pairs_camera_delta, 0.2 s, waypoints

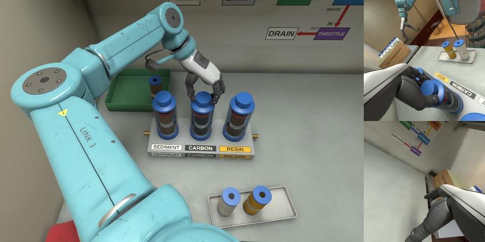R 523 118 407, 2 58 82, 53 -70 48, 96, tips 15 -12 123, 21 106 124, 4 106 125. L 60 -69 607, 4 56 83, -94 -25 21, 35, tips 27 -22 124, 23 -77 126, 2 -67 125. Base. Camera 671, -2 -58 -82

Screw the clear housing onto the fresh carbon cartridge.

R: position x=+0 y=+1 z=-1 | L: position x=-1 y=+8 z=-5 rotation rx=-1.1 ry=-0.1 rz=+1.3 grip=+2 thumb thumb_x=+0 thumb_y=+1 thumb_z=+0 index index_x=+0 index_y=-2 index_z=+0 middle middle_x=+1 middle_y=-2 middle_z=+0 | base forward=+0 left=+0 turn_left=+0.0
